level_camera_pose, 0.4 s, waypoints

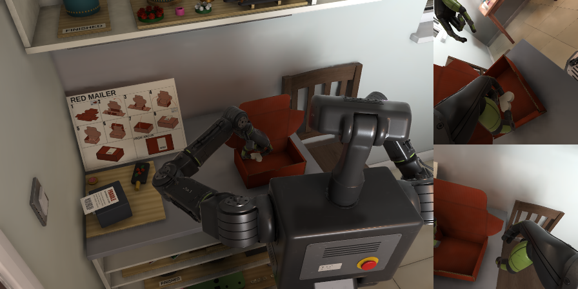R 353 811 1008, -42 91 5, -10 -10 99, 40, tips 15 20 124, 24 74 125, 6 74 125, -10 40 66, -22 39 60. L 109 909 949, -15 99 7, -95 -13 -30, 22, tips 16 -21 106, 17 -72 108, 6 -45 64, -10 -41 57, -22 -41 52. Base. Camera 1794, -2 66 75, 100 3 0
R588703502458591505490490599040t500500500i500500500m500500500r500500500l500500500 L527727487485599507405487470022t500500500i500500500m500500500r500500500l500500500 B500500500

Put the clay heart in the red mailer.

Rl501500499 L535739490485599507405488470007t500497499i500504499
